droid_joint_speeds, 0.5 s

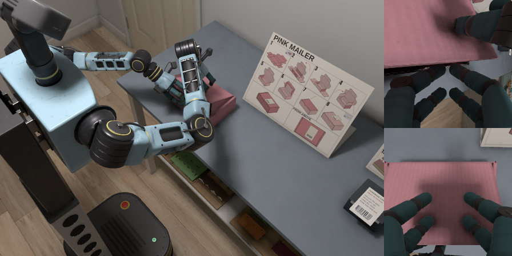R joints 56 12 -60 83 38 -92 141, 557 -23 947, 32 2 -95, 8 -100 0, 40, tips 18 -28 131, 19 28 131, -19 28 131, -19 -28 131. L joints 26 33 -50 106 55 -49 148, 475 -11 908, 33 -69 -64, 5 -67 74, 3, tips 19 9 131, 19 -11 131, -19 -9 131, -19 9 131. Torso joints 753. Base. Camera -100 -770 1981, 37 47 -80, 75 -66 -4

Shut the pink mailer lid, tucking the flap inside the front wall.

[-0.07, 0.04, -0.03, 0.07, -0.06, 0.04, 0.04, 0.65, 0.000, 0.000, 0.000, 0.000, 0.000, 0.000, 0.000, 0.000, 0.000, 0.000, 0.000, 0.000, -0.06, 0.00, -0.01, -0.01, -0.04, 0.05, -0.02, 0.95, 0.000, 0.000, 0.000, 0.000, 0.002, -0.001, 0.000, 0.000, 0.000, 0.000, 0.000, 0.000, 0.000, 0.000, 0.000, 0.000]
